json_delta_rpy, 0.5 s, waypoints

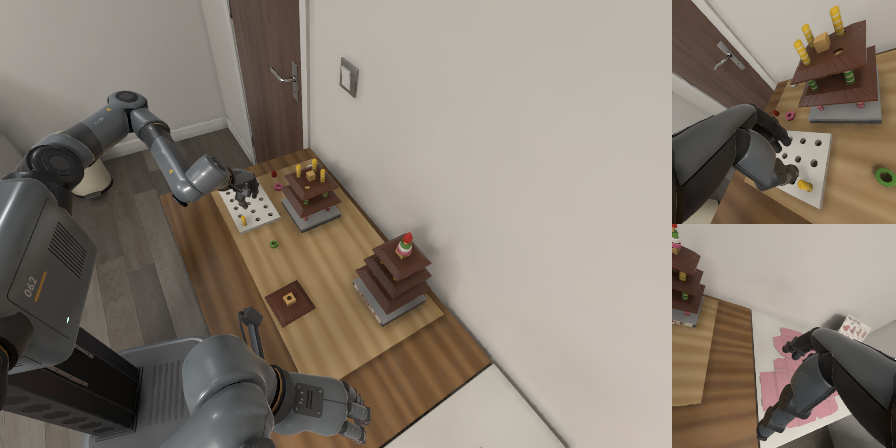R 561 -340 1095, 0 -1 -100, 96 -30 0, 96, tips 17 -13 122, 29 106 123, 6 107 125, -18 107 121. L 475 288 928, 2 2 -100, -50 -86 -2, 29, tips 17 -24 124, 26 -69 124, 6 -70 124, -13 -40 66. Base. Camera 530 -440 1664, 19 61 -77, 97 -24 5

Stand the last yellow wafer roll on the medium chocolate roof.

{"right": {"position": {"x": 0.2, "y": -0.1, "z": 0.2}}, "left": {"position": {"x": -25.9, "y": -6.0, "z": -43.6}, "rotation": {"roll": 0.0, "pitch": 0.6, "yaw": 1.6}, "thumb": {"thumb_x": 0.1, "thumb_y": 0.0, "thumb_z": -0.8}, "index": {"index_x": 0.1, "index_y": 0.0, "index_z": 0.0}, "middle": {"middle_x": 0.0, "middle_y": 0.6, "middle_z": 0.0}, "ring": {"ring_x": -0.1, "ring_y": -0.2, "ring_z": -0.7}}}
